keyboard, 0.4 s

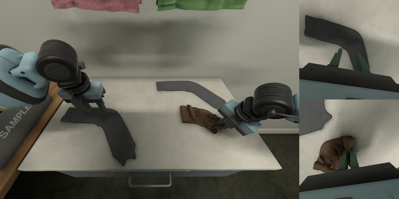R 290 419 232, -10 97 20, 56 22 -80, 8. L -200 336 258, 0 99 13, 100 0 1, 42. Base. Head 0 48. Camera 1222, 0 74 67, 100 0 0

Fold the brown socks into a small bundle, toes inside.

R> a11 r23 w5 i1 q3 l9 x1
